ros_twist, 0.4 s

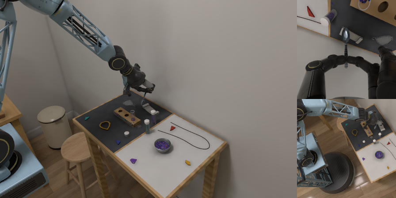R 765 1 142, 54 -3 -84, -22 96 -18, 0, tips 0 -12 158, 30 100 174, 0 9 160, -30 100 174. Base. Camera 93 -757 766, 56 62 -55, 72 -70 -5

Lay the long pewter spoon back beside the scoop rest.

twist: {linear: {x: 0.021, y: 0.026, z: -0.023}, angular: {x: -0.14, y: 0.31, z: 0.61}}
gripper: {position: 0.000}
thumb: {thumb_x: 0.000, thumb_y: 0.000, thumb_z: 0.000}
index: {index_x: 0.000, index_y: 0.000, index_z: 0.000}
middle: {middle_x: 0.000, middle_y: 0.000, middle_z: 0.000}
ring: {ring_x: 0.000, ring_y: 0.000, ring_z: 0.000}
cmd_vel: {linear: {x: 0.000, y: 0.000}, angular: {z: 0.000}}
